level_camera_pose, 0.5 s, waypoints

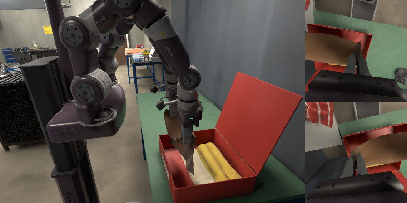R 103 366 507, 0 100 1, -13 -1 99, 11. L 78 368 699, 0 100 0, -12 0 99, 11. Base. Camera 631, -2 40 92, 100 4 0
R526592377500600501487499599011 L519592425500600500488500599011 B500500500

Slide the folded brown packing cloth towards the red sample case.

R524574383499600501487499599007 L518575431500600501488499599007
